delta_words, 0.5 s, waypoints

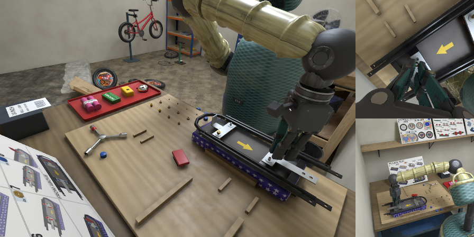R 274 309 331, 0 100 -1, 11 1 99, 9. Camera 415, 3 56 83, 100 -5 0

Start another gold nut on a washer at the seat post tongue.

R left 8 down 6 away 1 tipaway 0 close 2
